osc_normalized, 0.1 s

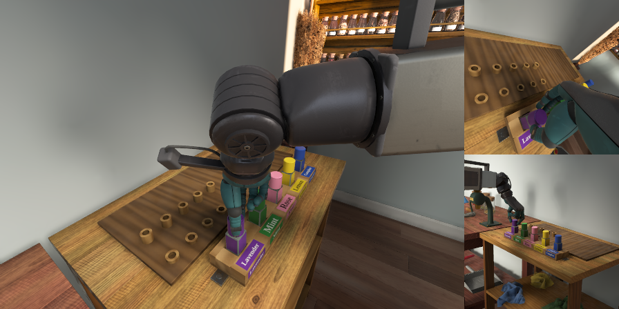R 642 189 94, -7 14 -99, 46 -87 -15, 30, tips 15 25 122, 24 71 123, 6 70 123, -9 31 78, -18 32 70. Camera 498 428 367, 47 -75 -46, -85 -52 -2

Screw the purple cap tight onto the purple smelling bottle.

[-0.004, 0.003, 0.001, -0.001, -0.001, -0.071, 0.52, 0.000, 0.013, 0.000, 0.000, -0.007, 0.000, 0.000, -0.009, 0.000, 0.000, 0.000, 0.000, 0.000, 0.000, 0.000]
